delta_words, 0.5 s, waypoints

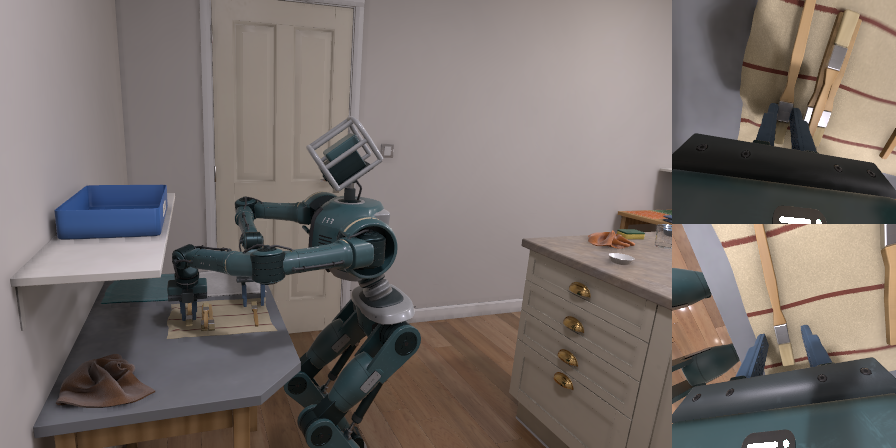R -254 642 1448, 5 97 -22, -97 0 -25, 47. L -428 631 1308, -5 98 20, 96 0 28, 19. Base. Camera 1426, 1 24 97, 100 -4 0

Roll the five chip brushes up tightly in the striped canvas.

R right 1 down 7 near 1 cw 2 close 14 L right 46 up 6 away 9 tipaway 0 close 4 B500500500
